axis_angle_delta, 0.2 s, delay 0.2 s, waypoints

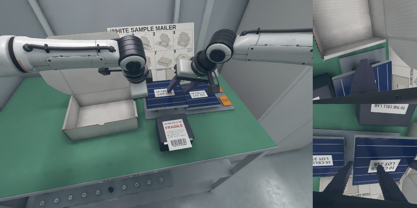R 579 -87 983, 38 27 -88, -13 96 24, 61. L 558 58 974, 42 0 -91, 90 17 41, 0. Base. Head 0 48. Camera 148 0 1372, 67 0 -74, 0 -100 0

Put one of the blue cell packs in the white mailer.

right position: -1.1 7.4 0.2; rotation: 0.95 0.25 0.19 1.6; gripper: 6.0
left position: -1.5 5.9 0.2; rotation: -1.00 0.06 0.03 1.5
base: 0.0 0.0 0.0
head: -0.1 -0.3
